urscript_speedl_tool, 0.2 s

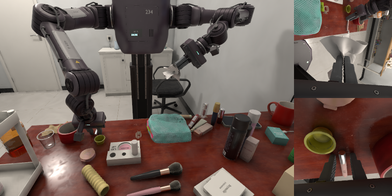R -223 412 499, -4 91 42, -100 0 -8, 27. L 114 170 607, -77 64 -6, -64 -77 -6, 3. Base. Camera 428, 0 45 89, 100 1 0

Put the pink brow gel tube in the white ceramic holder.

speedl(in_tool([0.000, 0.000, 0.000, 0.00, 0.00, 0.00]), a=5) # right
rq_move(255) # right
speedl(in_tool([0.000, 0.000, 0.000, 0.00, 0.00, 0.00]), a=5) # left
rq_move(242) # left
set_base([0.000, 0.000, 0.00])
